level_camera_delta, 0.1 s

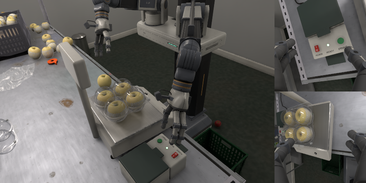R -192 403 856, -4 82 -57, -54 46 71, 108, tips 0 -63 146, 12 63 147, -12 62 146. L 64 523 459, -29 86 -42, -22 36 91, 100, tips 0 60 146, 12 -58 147, -12 -58 147. Camera 681, -5 60 80, 100 8 0

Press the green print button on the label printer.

R500500500500500500501t500500500i500500500m500499500 L497502494500500500501t500500500i500500500m500500500
